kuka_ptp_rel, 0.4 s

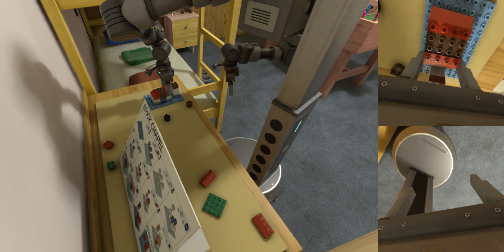R joints -2 -4 -53 97 -9 -110 20, 230 16 21, -11 -14 -98, 67 -74 3, 110. L joints 64 53 -103 107 -62 -24 37, 387 354 73, 0 0 -100, 97 -23 0, 62. Torso joints 857. Base. Camera -339 788 665, 54 -43 -72, -64 -77 -1

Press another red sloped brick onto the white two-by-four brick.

R: PTP_REL {A1 0.11, A2 -0.17, A3 0.12, A4 -0.20, A5 0.01, A6 -0.08, A7 -0.12}
L: PTP_REL {A1 -1.05, A2 -0.52, A3 -0.05, A4 -1.79, A5 1.31, A6 0.03, A7 -1.49}
L: GRIP(52.6)
